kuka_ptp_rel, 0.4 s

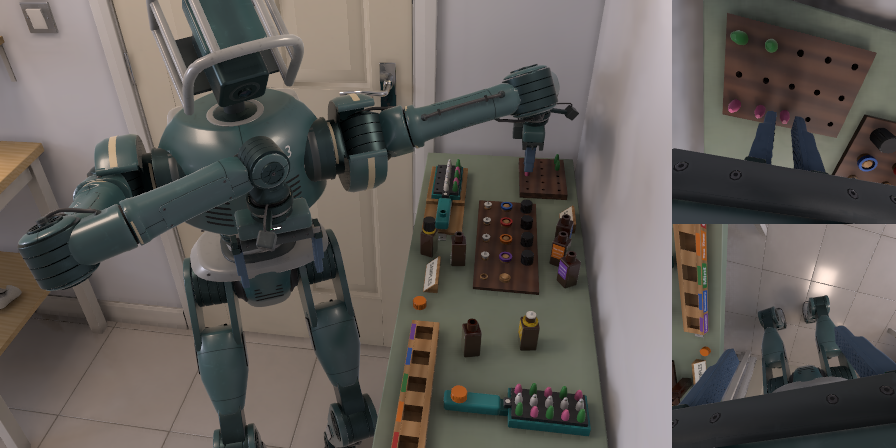R joints 108 12 -78 112 -68 97 -76, 288 20 242, 0 0 -100, 0 -100 0, 110. L joints 139 70 72 83 70 64 94, -130 676 48, -1 1 -100, 91 -42 -2, 19. Torso joints 372. Base. Camera 1098 -28 952, -78 14 -61, 23 97 -7

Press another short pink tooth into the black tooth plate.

L: PTP_REL {A1 0.26, A2 1.34, A3 1.86, A4 -0.59, A5 0.03, A6 -2.24, A7 0.06}
